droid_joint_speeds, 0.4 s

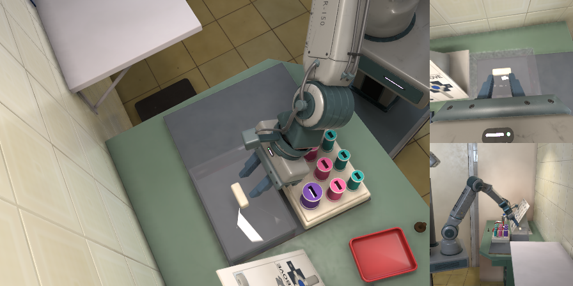R joints 10 25 34 107 -62 40 -95, 628 93 147, 53 -20 -82, -36 -93 0, 33. Torso joints 479. Camera 781 285 874, -20 -37 -91, -70 70 -13

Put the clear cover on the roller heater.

[-0.02, 0.05, -0.04, -0.02, -0.06, -0.02, 0.04, 0.40, 0.000]
